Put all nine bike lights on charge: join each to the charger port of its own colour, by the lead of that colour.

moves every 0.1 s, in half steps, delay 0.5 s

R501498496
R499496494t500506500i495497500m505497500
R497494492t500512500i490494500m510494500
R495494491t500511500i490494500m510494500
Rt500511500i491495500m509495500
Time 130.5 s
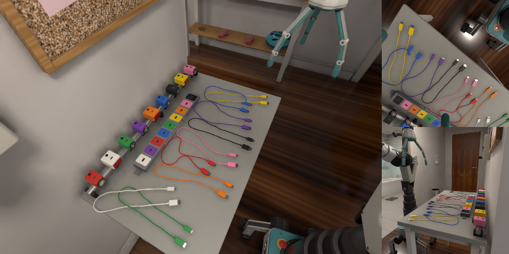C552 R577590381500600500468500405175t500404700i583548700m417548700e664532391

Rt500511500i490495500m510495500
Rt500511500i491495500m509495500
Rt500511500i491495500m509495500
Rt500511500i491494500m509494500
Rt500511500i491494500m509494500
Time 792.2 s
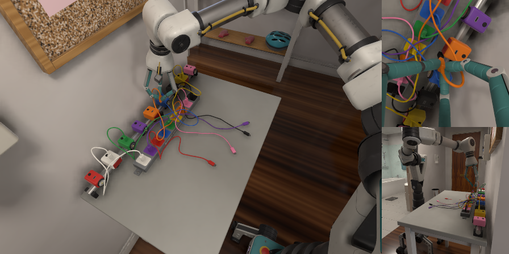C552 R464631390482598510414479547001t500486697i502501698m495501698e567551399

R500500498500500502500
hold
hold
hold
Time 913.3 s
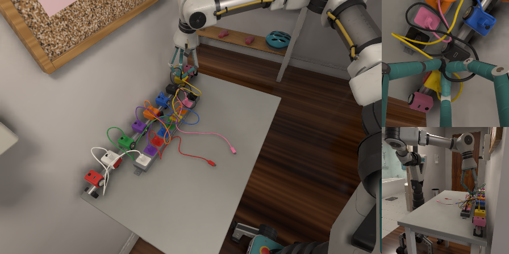C552 R484634423481598509413479544002t500488698i503503695m496503696e589553404

hold
R496498499500500498500t500535483i465478477m536479477
R490500499t500537482i463477475m538477475
R480502503t500537482
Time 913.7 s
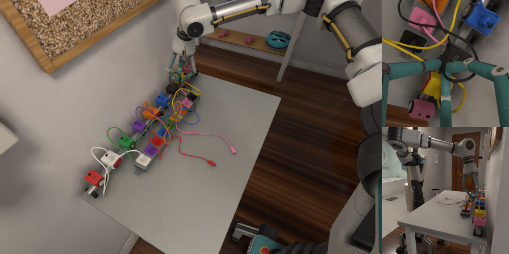C552 R482640424481598510414479547002t500488698i503503695m496503696e587555404

R475506506498502498500t500537482
R471506506497502496500i463477475
R471510508497502496500
R475512506497502496500
R479514505
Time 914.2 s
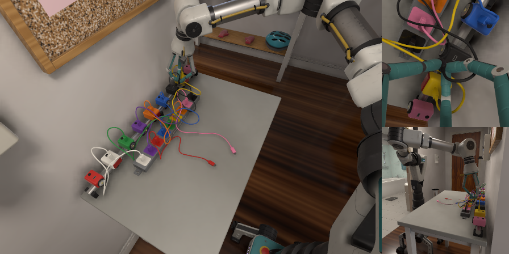C552 R481640424482598510414479547001t500488697i503503695m496503696e586555404

R484512502498500498500
R490510499498500498500
R496504499
hold
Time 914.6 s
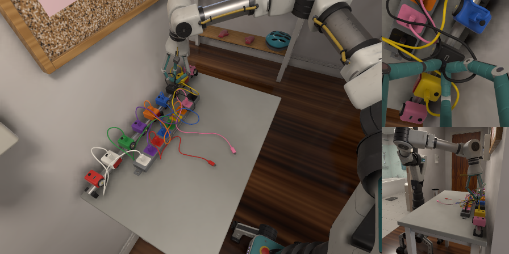C552 R476642426484598508414482548001t500488697i503503695m496503696e579556403

hold
hold
R503496495t500540480i460475472m541475472
Ri459475472m541475471
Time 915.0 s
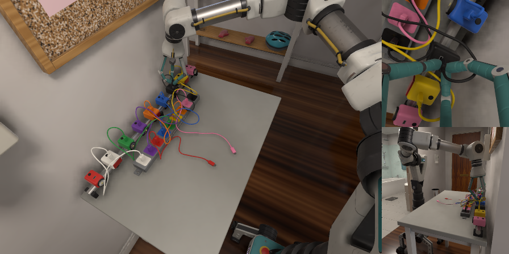C552 R474644426485599506414484549001t500488697i503503695m496503696e574557402

R503498495m542475471
Ri459475471
R502500498
R500500498
R500500498
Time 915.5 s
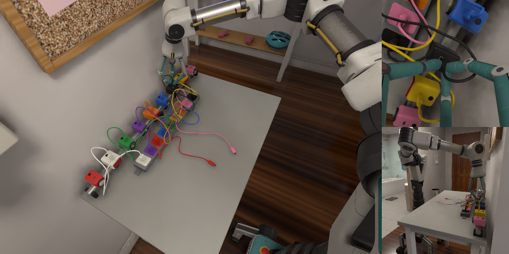C552 R474645426485599506414484549001t500488697i503503695m496503696e574557402

R500500498
R502500498
R502500498
hold
